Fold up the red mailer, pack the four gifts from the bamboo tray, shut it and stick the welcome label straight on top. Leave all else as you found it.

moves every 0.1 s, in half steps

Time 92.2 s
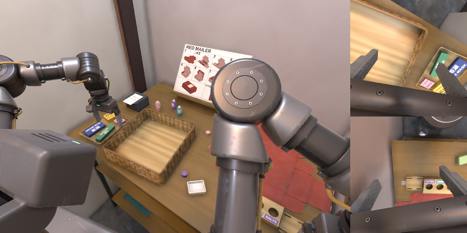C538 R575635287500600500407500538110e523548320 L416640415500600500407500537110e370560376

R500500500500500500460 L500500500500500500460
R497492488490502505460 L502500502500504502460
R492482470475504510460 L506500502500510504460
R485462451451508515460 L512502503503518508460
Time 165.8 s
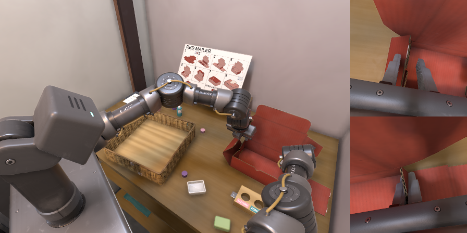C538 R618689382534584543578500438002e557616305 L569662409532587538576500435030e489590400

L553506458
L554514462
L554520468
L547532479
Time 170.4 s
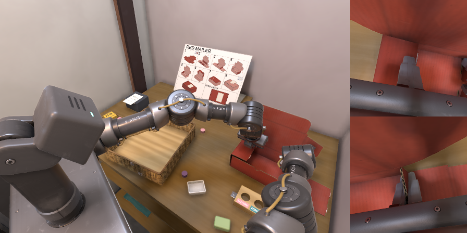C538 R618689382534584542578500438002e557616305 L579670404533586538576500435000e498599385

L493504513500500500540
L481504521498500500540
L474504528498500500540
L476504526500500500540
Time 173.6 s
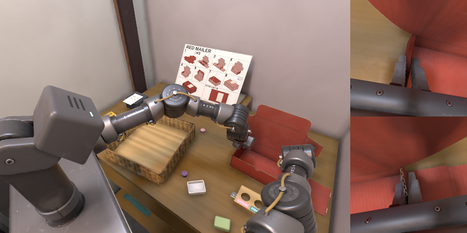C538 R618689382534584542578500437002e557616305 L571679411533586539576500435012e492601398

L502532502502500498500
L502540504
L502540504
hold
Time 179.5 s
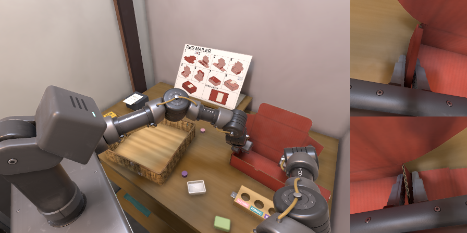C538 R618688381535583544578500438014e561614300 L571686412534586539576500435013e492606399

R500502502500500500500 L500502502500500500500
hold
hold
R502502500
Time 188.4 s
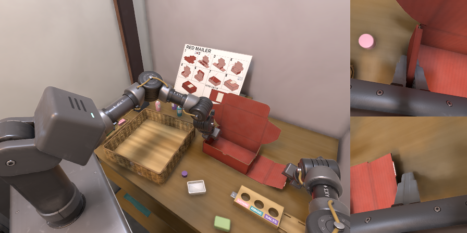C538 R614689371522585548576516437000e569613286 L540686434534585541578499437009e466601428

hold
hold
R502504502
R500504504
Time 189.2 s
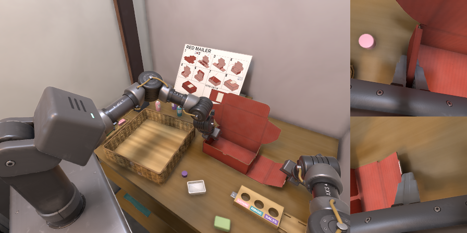C538 R610684373518584551574522437000e569612285 L540686434533585541578500437009e466601428

R462460537511498515500
R459464541509498513500e496476506
R459468541502500504500e493476515
R461470539496500496500e486468525
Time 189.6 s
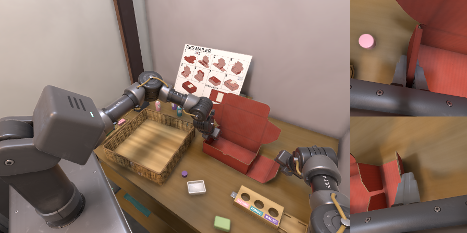C538 R603677379513582555573530439000e569607286 L540686434533585541578500437009e466601428

R461468539489500489500e477464540
R461466539485500483500
R461464539480500477500
R462468537480500477500
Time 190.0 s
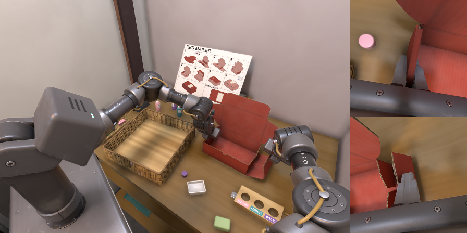C538 R594669387524586546576513436000e563600295 L540686434534585541578500437009e466601428

R466472534483500479500
R474478530485500483500
R485488521
R497498510496500496500
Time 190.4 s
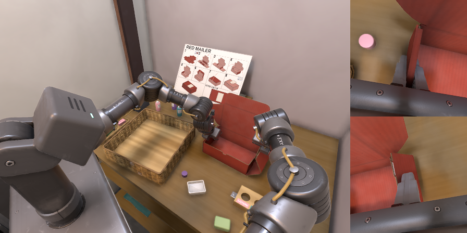C538 R589664391532586539577500436000e555594305 L540686434534585541578499437009e466601428

R504504504
hold
hold
R502504506500500500540
R502506506500500500540
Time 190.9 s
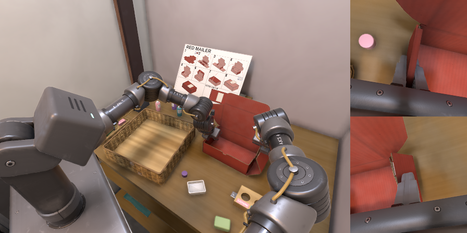C538 R589664391533586539577500436000e555594305 L540686434534585541578499437009e466601428

R502506506500500500540
R502506506500500500540
R502504506500500500540
R504504506500500500540
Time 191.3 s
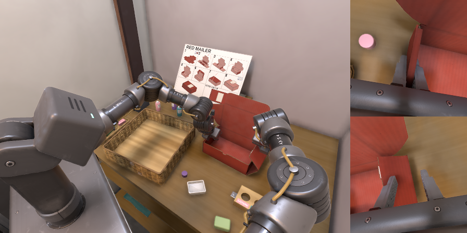C538 R589664391533586539577500436052e555594305 L540686434534585541578500437009e466601428

R504504504500500500528
hold
R502506504
hold
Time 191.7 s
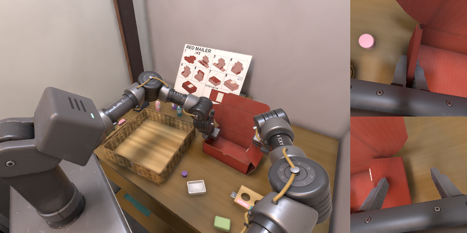C538 R589664391533586539577500436080e555594305 L540686434534585541578499437009e466601428

R497506512
R486504523
R474508536
R471520542
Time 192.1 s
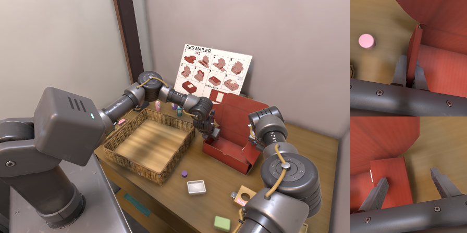C538 R585664395532586539577500436080e552594308 L540686434534585541578500437009e466601428

R475532542
R479538538502500498500
R486544529
R493548517
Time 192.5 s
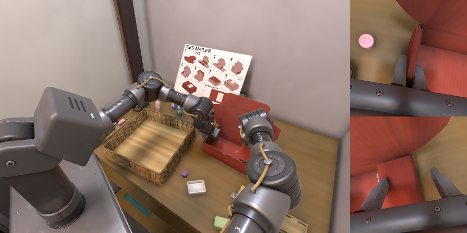C538 R581671401533585540577500436080e547599314 L540686434534585541578500437009e466601428

R504548506
R510544497
R512534495
hold
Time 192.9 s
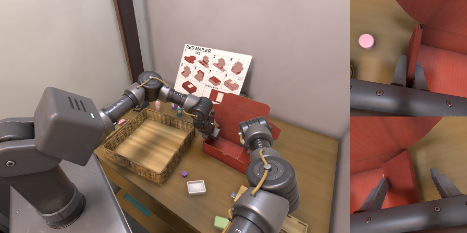C538 R582678400533585540577500436080e548604314 L540686434534585541578500437009e466601428

R504508502
hold
hold
R506514502500500500460
R510524499500500500460
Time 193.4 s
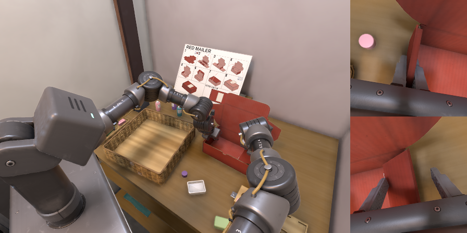C538 R582679400533585540577500436080e549605314 L540686434534585541578499437009e466601428

R512530499500500498460
R514528497500502498460
R514518497500502498460
R508508499500500498463
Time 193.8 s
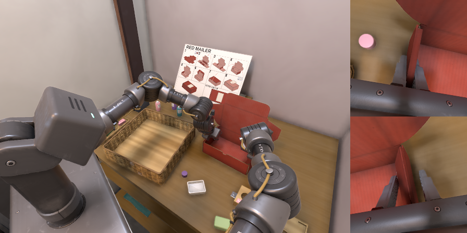C538 R583683400533585541577501436032e549608313 L540686434534585541578500437009e466601428

hold
hold
hold
hold
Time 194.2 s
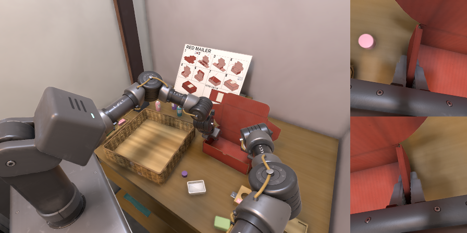C538 R584683399534585541577500436008e550608313 L540686434534585541578499437009e466601428

R504500504500502500497
R504502504500502502497
R504502504500502502497
R504502504500502502510
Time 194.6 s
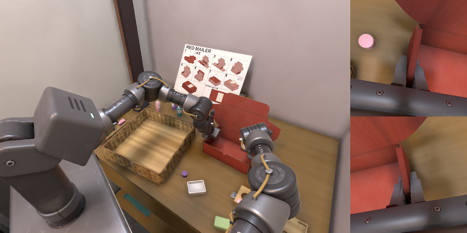C538 R584683399535585541577499436008e549608313 L540686434534585541578499437009e466601428

hold
hold
R504504504500500500500
R504504502498500498500
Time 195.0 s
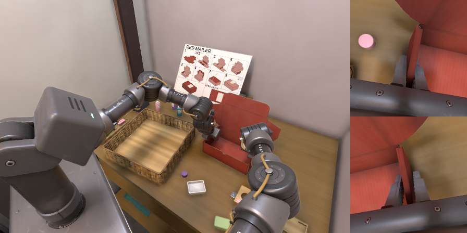C538 R584683399534585541577500436018e549608313 L540686434534585541578499437009e466601428

R508510499489500487500
R510514497480500477500
R508518499485500481500
R508526499
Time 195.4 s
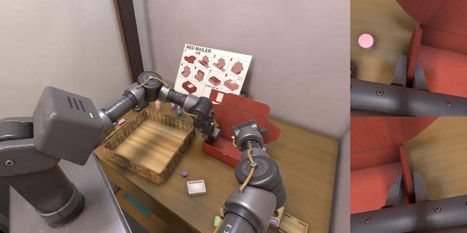C538 R584684399544583534576486437019e544608318 L540686434534585541578499437009e466601428

R508532499
R508534497
R508538497
R510540499500500500497
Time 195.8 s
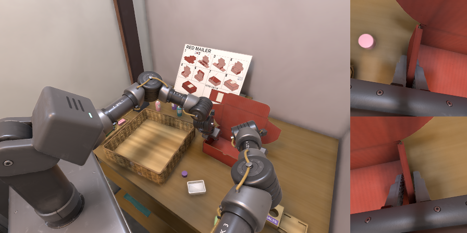C538 R584686399543584532576486436019e542610319 L540686434534585541578499437009e466601427

R510538499
R510534503504496496508
hold
hold
